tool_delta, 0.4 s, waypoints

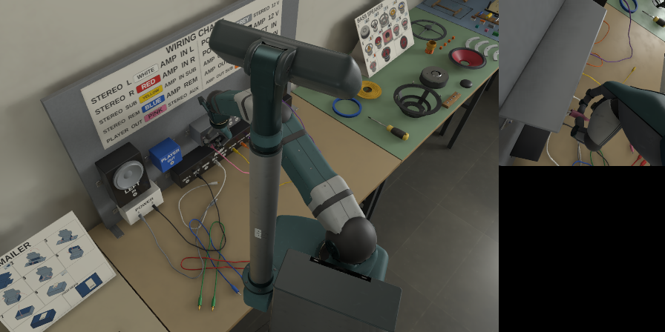R -146 1134 1030, -56 80 -22, 71 61 36, 0, tips 18 34 107, 23 55 108, 7 45 62. Base. Camera 1326, 0 77 64, 100 0 0

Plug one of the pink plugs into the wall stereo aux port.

R508498498501509500500t504512493i498489493m500500500 B500500500
